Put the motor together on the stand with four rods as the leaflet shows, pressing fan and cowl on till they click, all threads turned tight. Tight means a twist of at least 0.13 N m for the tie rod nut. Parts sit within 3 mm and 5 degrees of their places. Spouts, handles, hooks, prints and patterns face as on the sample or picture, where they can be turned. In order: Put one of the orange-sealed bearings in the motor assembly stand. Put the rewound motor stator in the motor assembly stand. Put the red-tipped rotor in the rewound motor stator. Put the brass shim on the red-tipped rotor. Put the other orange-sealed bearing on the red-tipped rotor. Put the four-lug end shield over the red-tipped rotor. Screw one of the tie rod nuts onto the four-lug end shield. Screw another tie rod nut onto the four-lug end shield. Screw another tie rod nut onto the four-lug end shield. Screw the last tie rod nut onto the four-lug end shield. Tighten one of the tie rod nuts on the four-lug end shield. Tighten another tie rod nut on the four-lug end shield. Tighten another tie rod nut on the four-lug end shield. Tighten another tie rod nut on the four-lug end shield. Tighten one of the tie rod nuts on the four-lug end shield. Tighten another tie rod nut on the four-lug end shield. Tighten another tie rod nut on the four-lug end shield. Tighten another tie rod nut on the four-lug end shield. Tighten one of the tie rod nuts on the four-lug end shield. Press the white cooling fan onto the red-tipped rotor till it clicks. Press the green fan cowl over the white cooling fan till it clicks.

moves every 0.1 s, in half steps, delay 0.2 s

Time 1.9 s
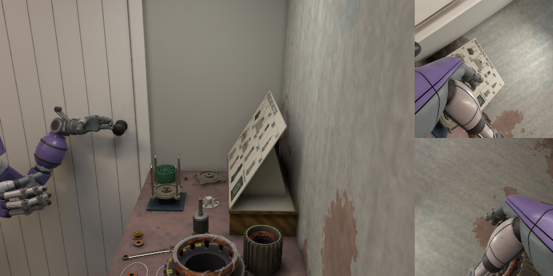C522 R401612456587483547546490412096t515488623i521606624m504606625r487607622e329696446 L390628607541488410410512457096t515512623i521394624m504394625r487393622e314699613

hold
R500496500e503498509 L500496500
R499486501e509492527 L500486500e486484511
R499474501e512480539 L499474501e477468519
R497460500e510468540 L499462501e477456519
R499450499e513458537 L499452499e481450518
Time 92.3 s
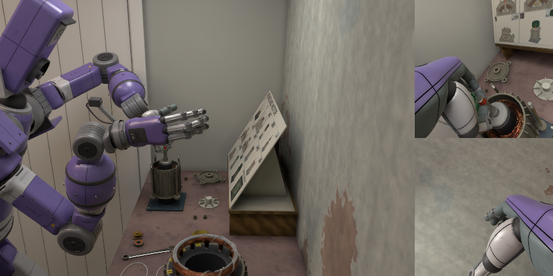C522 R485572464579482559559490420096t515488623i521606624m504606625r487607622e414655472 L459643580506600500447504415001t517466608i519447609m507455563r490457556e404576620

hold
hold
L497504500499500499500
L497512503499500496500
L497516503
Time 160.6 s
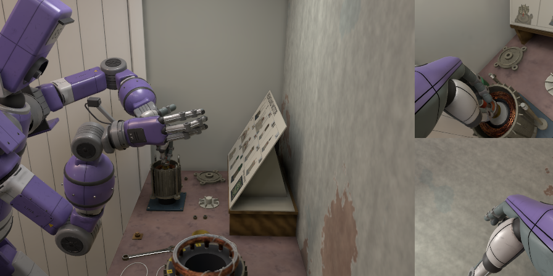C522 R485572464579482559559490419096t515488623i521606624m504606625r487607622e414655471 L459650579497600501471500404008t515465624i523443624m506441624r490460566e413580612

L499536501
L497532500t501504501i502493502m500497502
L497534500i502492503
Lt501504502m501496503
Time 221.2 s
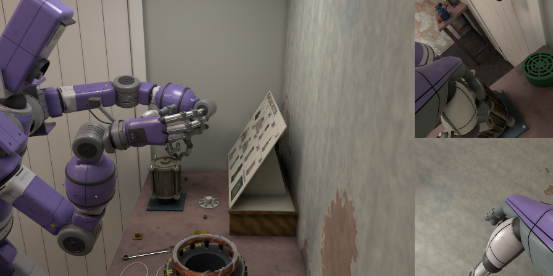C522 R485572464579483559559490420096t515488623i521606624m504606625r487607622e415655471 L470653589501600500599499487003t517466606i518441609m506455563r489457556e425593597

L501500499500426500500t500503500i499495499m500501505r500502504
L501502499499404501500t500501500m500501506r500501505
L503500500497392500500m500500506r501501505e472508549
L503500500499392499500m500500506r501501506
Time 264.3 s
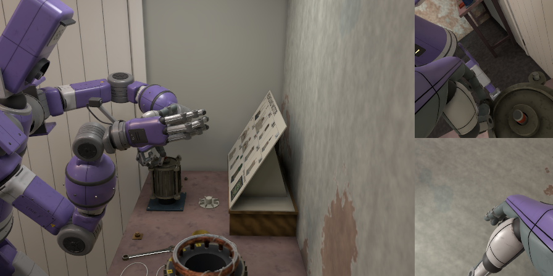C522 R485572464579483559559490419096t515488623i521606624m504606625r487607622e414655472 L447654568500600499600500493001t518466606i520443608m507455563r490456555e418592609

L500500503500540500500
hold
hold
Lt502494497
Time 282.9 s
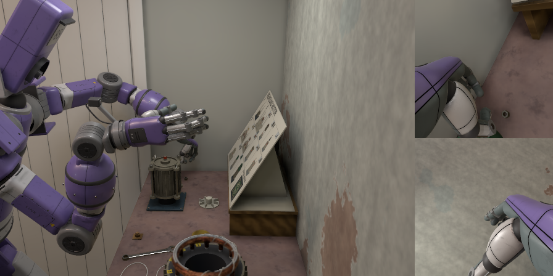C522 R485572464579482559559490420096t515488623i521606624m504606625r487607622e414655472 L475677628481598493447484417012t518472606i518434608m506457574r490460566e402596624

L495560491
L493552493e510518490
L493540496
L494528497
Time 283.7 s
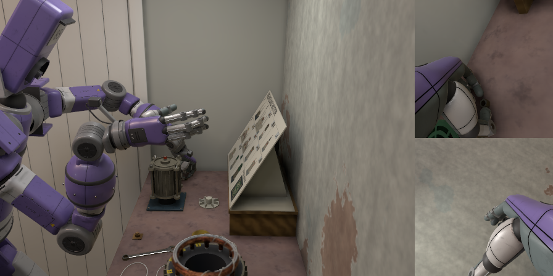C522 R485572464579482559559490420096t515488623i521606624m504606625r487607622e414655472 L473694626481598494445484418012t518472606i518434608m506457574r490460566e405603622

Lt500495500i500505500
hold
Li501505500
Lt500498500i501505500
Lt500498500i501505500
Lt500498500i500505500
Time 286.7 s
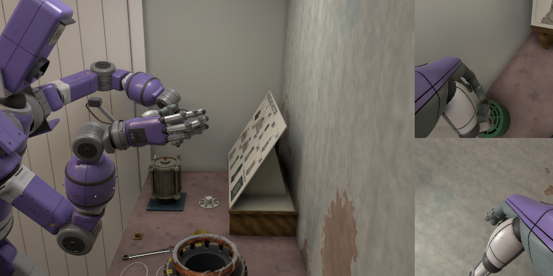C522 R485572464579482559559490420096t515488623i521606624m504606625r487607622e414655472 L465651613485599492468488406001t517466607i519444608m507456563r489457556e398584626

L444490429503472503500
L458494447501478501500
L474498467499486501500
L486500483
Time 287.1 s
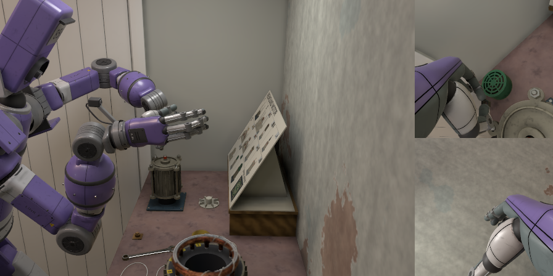C522 R485572464579482559559490419096t515488623i521606624m504606625r487607622e414655472 L451647595487599491491490401001t517466607i519444608m507456563r489457556e401581624

hold
hold
hold
hold
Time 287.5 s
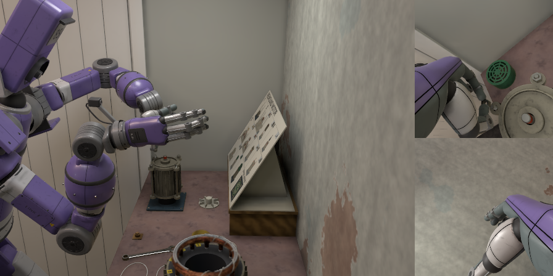C522 R485572464579482559559490420096t515488623i521606624m504606625r487607622e414655472 L448647591487599490497489401001t517466607i519444608m507456563r489457556e402581623

L499506499500500497500
L499510499499500493500
L497512500497500491500
L497514500497500491500
L497514500
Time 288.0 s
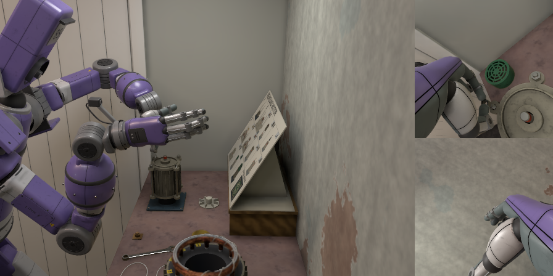C522 R485572464579482559559490420096t515488623i521606624m504606625r487607622e414655472 L448648590490599489497489401001t517466607i519444608m507456563r489457556e402582623

L500514500
L500514500
L500514500
Lt502492496i501508496m500499499
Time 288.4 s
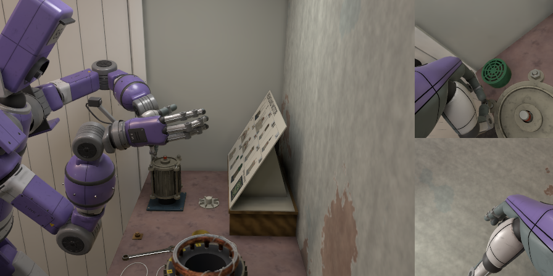C522 R485572464579482559559490420096t515488623i521606624m504606625r487607622e414655472 L447651590493599488497488401001t517466607i519444608m507456563r489457556e401584624

hold
L500506500500500500500
hold
L500506500500504500500
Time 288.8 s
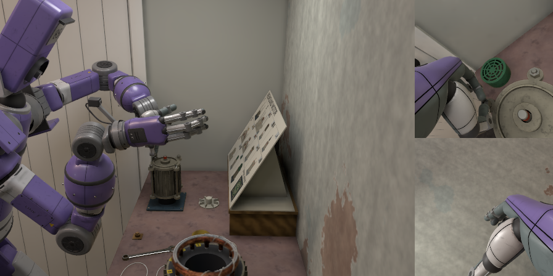C522 R485572464579482559559490420096t515488623i521606624m504606625r487607622e414655472 L447652590494599488497488401002t518466606i519443608m507455562r489457556e401584624

L501506501500522500500e493494504
L501506501500546500500
L504506502500574500500
L506506503501596501500
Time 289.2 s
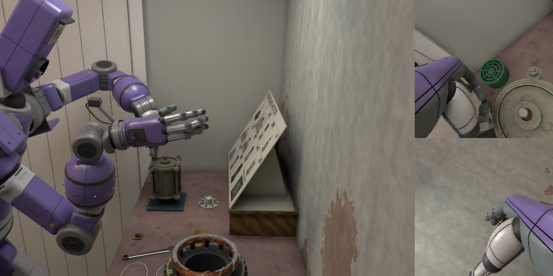C522 R485572464579482559559490420096t515488623i521606624m504606625r487607622e414655472 L447652590493599489490488401002t518466606i519443608m507455562r489457556e400583625

L506506500500608500500e432510539
L506506500500610500500
L506506500500610500500
L506506497500608500500
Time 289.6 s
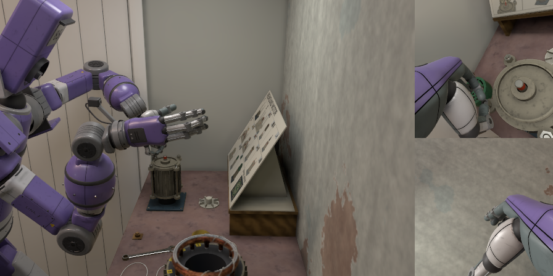C522 R485572464579482559559490420096t515488623i521606624m504606625r487607622e414655472 L448652591488599495432488427002t517466606i519443608m507455562r489457556e389585632

L504506496500608500500
L504506496500604500500e460510513
L503506494500600500500
L503506494500598500500
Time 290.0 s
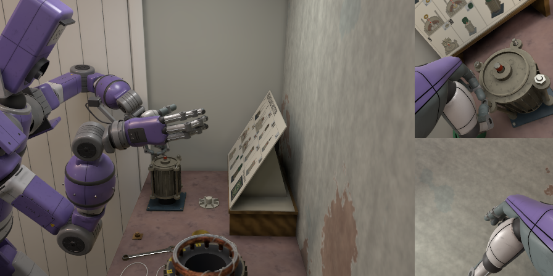C522 R485572464579482559559490420096t515488623i521606624m504606625r487607622e414655472 L449652591488599506401488498002t517466606i519443608m507455562r489457556e374590637

L503506494499596501500
L500506494500596500500
L500506494500596500500
L500506494499602501500
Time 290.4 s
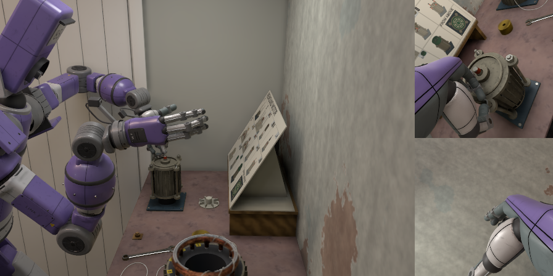C522 R485572464579482559559490420096t515488623i521606624m504606625r487607622e414655472 L450652591494599512425488564002t517466606i519443608m507455562r489457556e372590638

L497506494499606501500
L497506494500610500500
L496506496500610500500e569498471
L496506496499610501500
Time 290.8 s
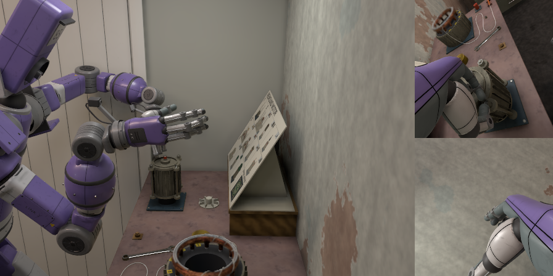C522 R485572464579483559558490419096t515488623i521606624m504606625r487607622e414655472 L450652590504599513488488599002t518466606i519444608m507455562r489457556e382590635

L494506497500610503500e565496464
L494506497500608500500
L494506500500608500500e553490463
L494506500501608501500e546486464
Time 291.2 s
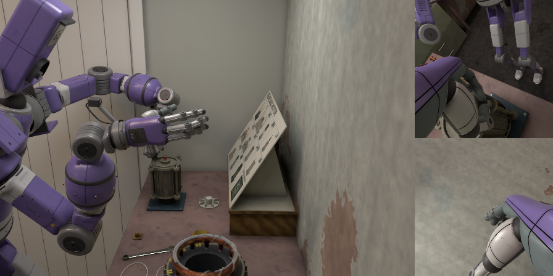C522 R485572464579482559558490419096t515488623i521606624m504606625r487607622e414655472 L449652589512599505563488577002t518466606i519444608m507455562r489457556e396590628

L494506503501608501500t502493498
L494506503501610501500e529492475
L496506504501602501500
L497506503500582503500
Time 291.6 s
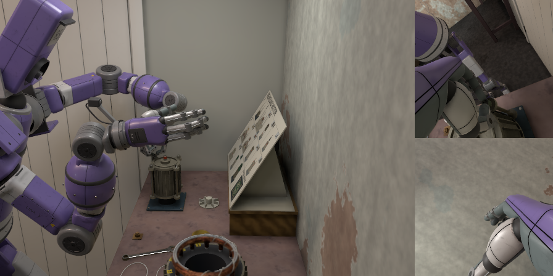C522 R485572464579482559558490419096t515488623i521606624m504606625r487607622e414655472 L448652589512599495599488508002t518466606i519444608m507455562r489457556e405587622

L499506501500556503500e507496493
L499506501500528500500
hold
hold
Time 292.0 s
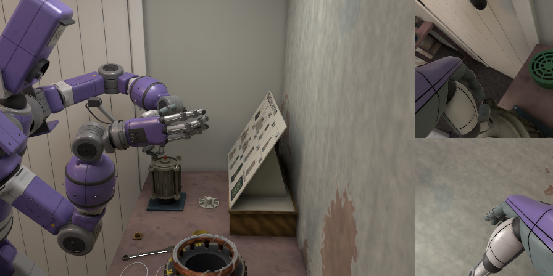C522 R485572464579482559559490420096t515488623i521606624m504606625r487607622e415655472 L448652589507599490587489451002t518466606i519444608m507455562r489457556e408586619

hold
L500504500t501496498i501505497
Lt500499500i500501500
L500504500503500503500t500501500i500499500
L501504501506500506500t500502500i500498500
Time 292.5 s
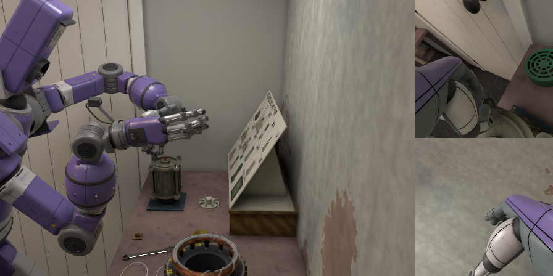C522 R485572464579482559559490420096t515488623i521606624m504606625r487607622e415655472 L447652589507599489584488448002t518466606i519444608m507455562r489457556e407585619

L503504500510500507500t500503501i500497500
L503502500514500509500t500504501i499497500
L503500500513500507500t500505500i499494500m500501503r500501503
L501500501508496506500t500502500m500501506r501502506
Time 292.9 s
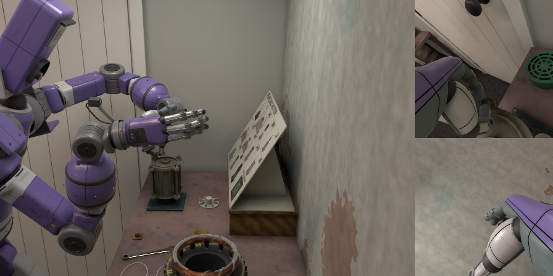C522 R485572464579483559559490419096t515488623i521606624m504606625r487607622e415655472 L448653589504600493585493447005t518468606i519442608m507455562r489457556e409586617

L500502500504478502500t499499500i499497500r501502507
L501502499501456501500m500500506r500501506
L501500499500430500500m500500506r500500504e496504504
L501500499500410500500
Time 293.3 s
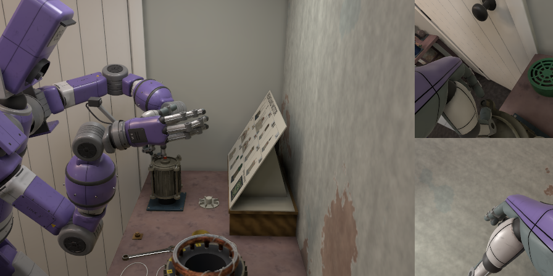C522 R485572464579482559559490419096t515488623i521606624m504606625r487607622e415655472 L448653589500600500588500453010t518471607i518436608m507456567r490459561e412586615

L501500499500400500500m499501503
L501502499500398500500r500500501e472512529
L503498500500396500500m500500501
L503500500500396500500e449504543
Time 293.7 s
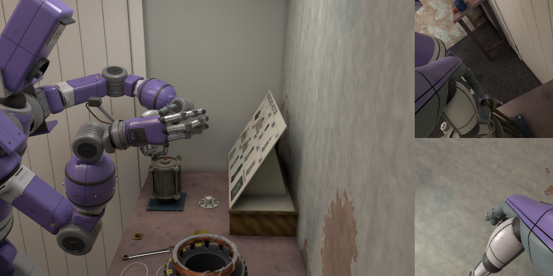C522 R485572464579482559559490420096t515488623i521606624m504606625r487607622e414655472 L448653589499600500599501512009t517470607i518436608m506456573r490459565e410589617

L503500503499398499500
L503500503499396499500e428500549
L501500501500400500500
L501500501500398500500
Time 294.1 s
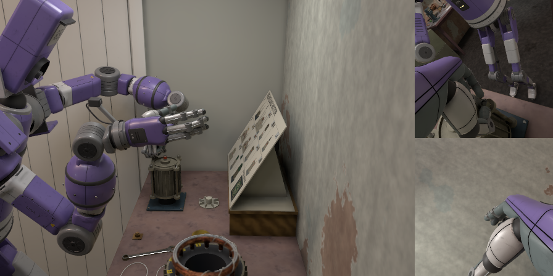C522 R485572464579483559559490420096t515488623i521606624m504606625r487607622e414655472 L449653589499600500562500579008t517470607i518436608m506456574r490459566e400590626

L500500503501396499500
L500500503500398497500e409504534
L499498501500402497500
L499498501499406499500
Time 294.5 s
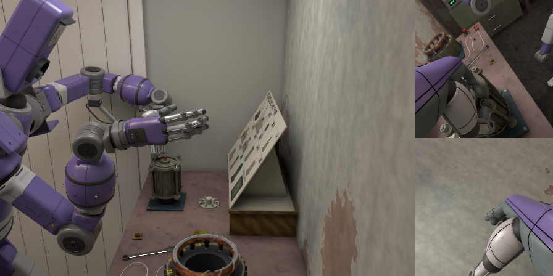C522 R485572464579482559559490420096t515488623i521606624m504606625r487607622e414655472 L449653590499600501491499600009t517470607i518436608m507456574r490459566e383591635

L499500501499410499500
L500500500500416500500
L500500500500418500500
L499500501500418500500
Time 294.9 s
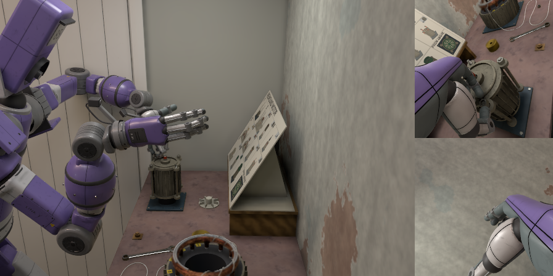C522 R485572464579482559559490420096t515488623i521606624m504606625r487607622e414655472 L449653590500600501429499570009t517470607i518436608m507456574r490459566e368593639

L500500503500416500500
L500498503500410500500
L499500501501404499500
L500500500501400499500
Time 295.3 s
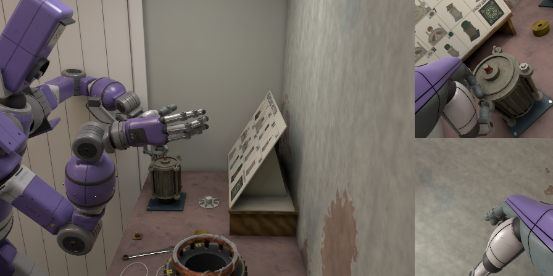C522 R485572464579482559559490420096t515488623i521606624m504606625r487607622e414655472 L449653590499600500401499517009t517470607i518436608m507456574r490459566e365594639

L500500500500398500500e597474471
L499500501500398500500
L499500501503396500500e603474455
L497502500501394501500e602478442
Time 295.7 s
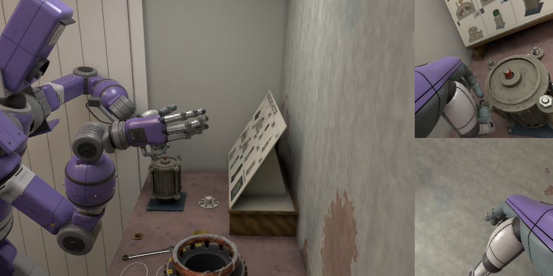C522 R485572464579483559558490419096t515488623i521606624m504606625r487607622e414655472 L448653590499600499415499448009t517470607i518436608m507456574r490459566e380590636

Re499500499 L499500499501396501500
L499500499501410501500e565494455
L497502497501432504500e545488466
L499496499501458501500e528480474
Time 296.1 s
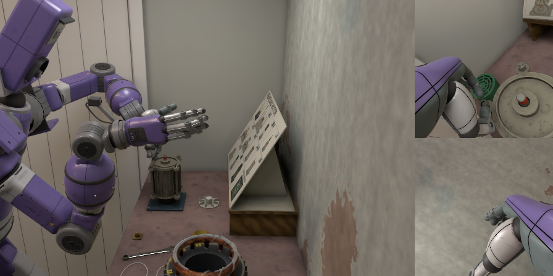C522 R485571464579482559558490419096t515488623i521606624m504606625r487607622e414655472 L448653591501600499475500403009t517470607i518436608m507456574r490459566e399587626

hold
hold
L500502500
Lt500499500i500502500
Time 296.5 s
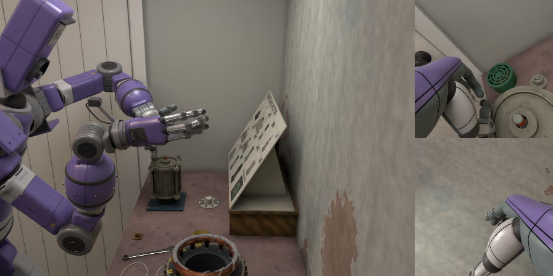C522 R485572464579482559558490419096t515488623i521606624m504606625r487607622e414655472 L448653590500600500508500400009t517470607i518436608m507456574r490459566e406584620

Lt500495500i500505500
L500502500500502500500
L500504500i501506500
L500504500500504500500t500503500i501506500
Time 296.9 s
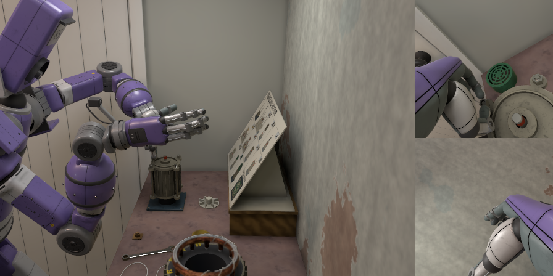C522 R485572464579482559559490420096t515488623i521606624m504606625r487607622e414655472 L448653590500600500508500400005t517467607i518439608m507456574r490459566e406584620

Lt500503499i500501499
L500504500499504501500t501499498i501503498m500500499r500500499
L500504500499518501500t501494497i501505496m500500497r500500497
L500502500500540500500t501493497i501507496
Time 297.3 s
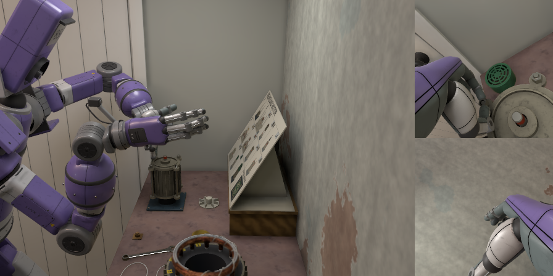C522 R485572464579482559559490420096t515488623i521606624m504606625r487607622e414655472 L448653590500600500506500400004t517469606i518442608m507456574r490459566e406584621

L501500501500568500500m500500497r500500497
L501500501500592500500t500493497i501508496m500500497r500500497e438498542
L503500500499604499500m500500497
L503500500499608499500m500500497r500500497
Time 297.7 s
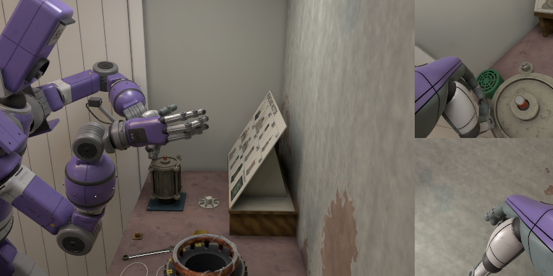C522 R485572464579482559559490420096t515488623i521606624m504606625r487607622e414655472 L448654591499600500468500405001t518466606i518443607m507456571r490459562e401585624

L503500500500608500500m500500497
L504500499500608500500m500500497r500499497
L503500497500604500500
L501500499500598500500m500500497r500499498
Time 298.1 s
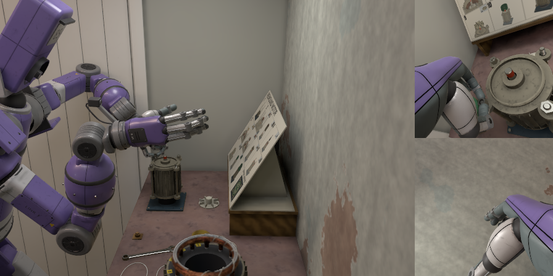C522 R485572464579482559559490420096t515488623i521606624m504606625r487607622e414655472 L449654591499600500410499456001t518466606i518443608m507456567r490459559e381588635

L501500499500592500500
L501500499500586500500
L501500499500580500500m500499499r500499499
L503500497500580500500
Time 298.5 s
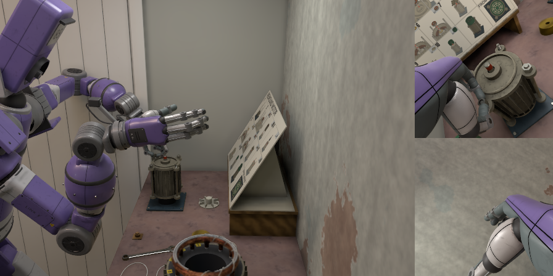C522 R485572464579483559559490420096t515488623i521606624m504606625r487607622e414655472 L449654591499600500403499525001t518466606i518442608m507456563r490458557e366593639

L502502496500584500500
L500500497500586500500
L500502497500594500500e561500486
L499502496500604500500
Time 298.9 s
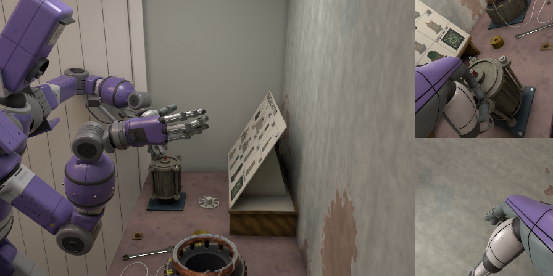C522 R485572464579482559559490420096t515488623i521606624m504606625r487607622e414655472 L449654590499600500434499575002t518466606i518443608m507455563r490457556e368593639

L499500496500608500500
L499500496500612500500
L499500496500608500500
L497500497501608501500e585494453
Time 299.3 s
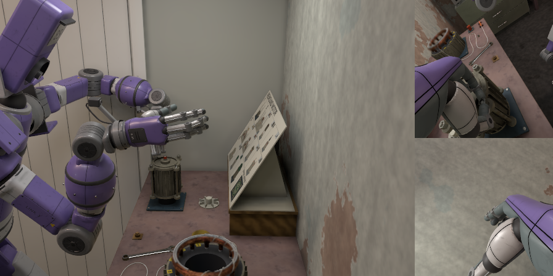C522 R485572464579483559558490419096t515488623i521606624m504606625r487607622e414655472 L449654590500600500505500600002t518466606i518443608m507455563r490457556e383593635

L497502497501608501500
L496500498503610500500e572486448
L496500498503608500500
L494500500503610500500e548486457
